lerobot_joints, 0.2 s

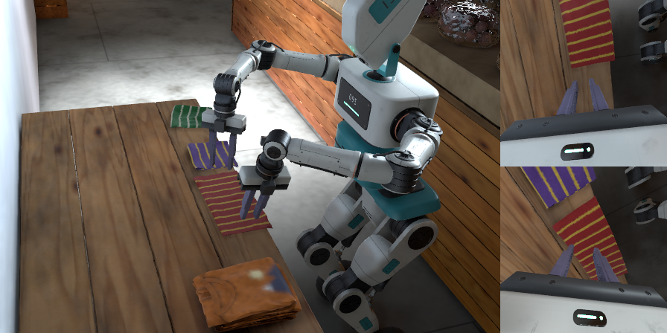R joints 102 14 -96 68 -78 85 0, 557 -41 901, 6 10 -99, -81 59 1, 48. L joints 104 48 -98 83 -74 79 -57, 558 242 911, 14 -24 -96, -99 0 -14, 28. Torso joints 262. Base. Camera 1015 1431 1864, -30 -79 -53, -95 32 6
{"right_j1.pos": 101.7, "right_j2.pos": 14.0, "right_j3.pos": -95.8, "right_j4.pos": 68.3, "right_j5.pos": -77.7, "right_j6.pos": 85.0, "right_j7.pos": -0.1, "right_grip.pos": 38, "left_j1.pos": 103.9, "left_j2.pos": 48.1, "left_j3.pos": -97.6, "left_j4.pos": 83.3, "left_j5.pos": -74.2, "left_j6.pos": 79.4, "left_j7.pos": -56.7, "left_grip.pos": 22, "t1.pos": 261.6, "forward.pos": 0.0, "left.pos": 0.0, "turn_left.pos": 0.0}

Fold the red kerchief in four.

{"right_j1.pos": 102.0, "right_j2.pos": 10.0, "right_j3.pos": -96.7, "right_j4.pos": 65.0, "right_j5.pos": -77.4, "right_j6.pos": 85.9, "right_j7.pos": 8.4, "right_grip.pos": 42, "left_j1.pos": 103.9, "left_j2.pos": 48.1, "left_j3.pos": -97.6, "left_j4.pos": 83.3, "left_j5.pos": -74.2, "left_j6.pos": 79.4, "left_j7.pos": -56.7, "left_grip.pos": 22, "t1.pos": 261.6, "forward.pos": -0.1, "left.pos": 0.0, "turn_left.pos": 0.0}
